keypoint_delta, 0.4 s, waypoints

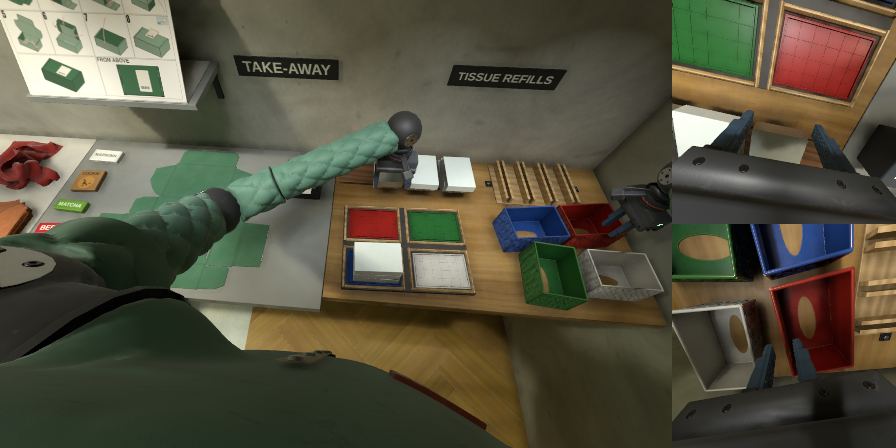R 751 704 425, 0 100 0, -4 0 100, 26. L 166 716 593, 0 100 0, -100 0 7, 82. Base. Camera 825, 0 85 53, 100 1 0

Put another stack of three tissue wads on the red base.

R500500499501501501501501501 L501569505518499497480500499 B500500500
